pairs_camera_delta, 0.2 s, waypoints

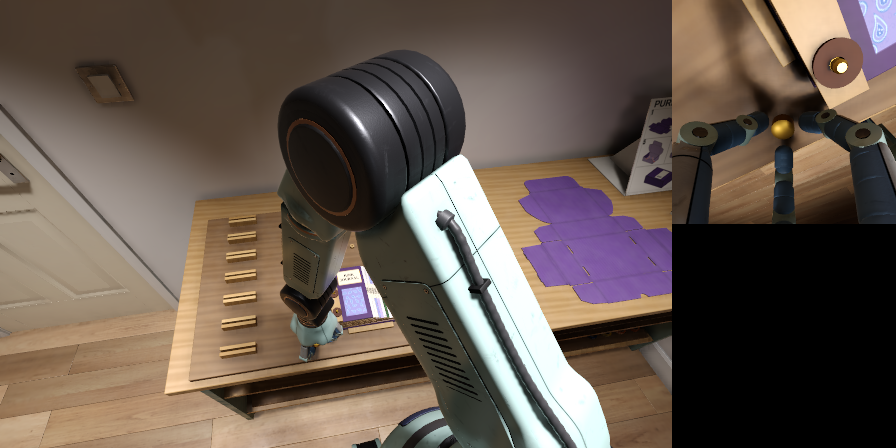R -45 266 719, 0 62 78, 60 63 -50, 31, tips 0 -24 146, 20 12 147, -21 12 147. Base. Head -9 52. Camera 765, 0 -62 -78

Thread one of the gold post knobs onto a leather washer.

position x=+0 y=+5 z=+6 rotation rx=+0.1 ry=+0.0 rz=+0.0 grip=+1 thumb thumb_x=+0 thumb_y=-1 thumb_z=+0 index index_x=+0 index_y=+1 index_z=+0 middle middle_x=+0 middle_y=+1 middle_z=+0 | base forward=+0 left=+0 turn_left=+0.0
